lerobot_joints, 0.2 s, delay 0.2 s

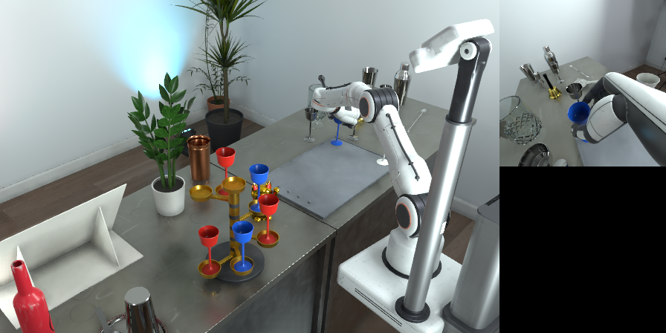R joints 21 51 66 -81 58 140, 794 -464 145, 59 -36 -72, -53 -85 -1, 30, tips 21 30 177, 22 101 178, 9 62 105, -14 57 93, -30 56 84. Torso joints 585. Base. Camera -532 1072 1115, 67 -52 -53, -61 -79 0
{"j1.pos": 21.3, "j2.pos": 50.8, "j3.pos": 65.5, "j4.pos": -80.5, "j5.pos": 58.0, "j6.pos": 139.8, "grip.pos": 22, "thumb_x.pos": 21.3, "thumb_y.pos": 29.9, "thumb_z.pos": 176.8, "index_x.pos": 21.5, "index_y.pos": 100.7, "index_z.pos": 178.2, "middle_x.pos": 9.1, "middle_y.pos": 61.9, "middle_z.pos": 104.6, "ring_x.pos": -13.7, "ring_y.pos": 57.0, "ring_z.pos": 93.1, "little_x.pos": -30.1, "little_y.pos": 55.7, "little_z.pos": 84.0, "t1.pos": 584.9, "forward.pos": 0.0, "left.pos": 0.0, "turn_left.pos": 0.0}

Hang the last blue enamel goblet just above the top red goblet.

{"j1.pos": 21.0, "j2.pos": 46.9, "j3.pos": 65.7, "j4.pos": -78.2, "j5.pos": 59.5, "j6.pos": 134.7, "grip.pos": 11, "thumb_x.pos": 22.3, "thumb_y.pos": 40.6, "thumb_z.pos": 175.0, "index_x.pos": 22.5, "index_y.pos": 90.3, "index_z.pos": 176.2, "middle_x.pos": 9.2, "middle_y.pos": 61.6, "middle_z.pos": 96.3, "ring_x.pos": -13.7, "ring_y.pos": 57.1, "ring_z.pos": 86.0, "little_x.pos": -29.3, "little_y.pos": 57.6, "little_z.pos": 78.1, "t1.pos": 585.0, "forward.pos": -0.1, "left.pos": 0.0, "turn_left.pos": 0.0}
